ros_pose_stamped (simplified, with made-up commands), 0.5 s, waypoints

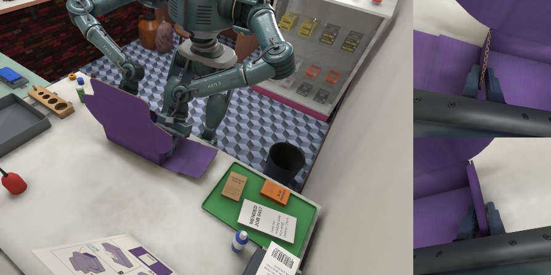R 534 -62 823, 52 -7 -85, -5 -100 4, 20. L 545 155 825, 50 -1 -86, -2 -100 1, 13. Base. Camera 977 467 1495, -62 -25 -74, -45 89 8
right_pose: {position: {x: 0.5339, y: -0.0621, z: 0.8232}, orientation: {x: 0.961, y: -0.019, z: 0.273, w: 0.029}}
right_gripper: {position: 0.0198}
left_pose: {position: {x: 0.5447, y: 0.1548, z: 0.8252}, orientation: {x: 0.965, y: -0.009, z: 0.261, w: 0.005}}
left_gripper: {position: 0.0127}
base: {forward: 0.0000, left: 0.0000, turn_left: 0.000}

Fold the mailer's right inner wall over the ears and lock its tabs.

right_pose: {position: {x: 0.5345, y: -0.0637, z: 0.8192}, orientation: {x: 0.961, y: -0.020, z: 0.275, w: 0.030}}
right_gripper: {position: 0.0197}
left_pose: {position: {x: 0.5359, y: 0.1593, z: 0.8723}, orientation: {x: 0.966, y: -0.012, z: 0.259, w: 0.014}}
left_gripper: {position: 0.0126}
base: {forward: 0.0000, left: 0.0001, turn_left: 0.000}
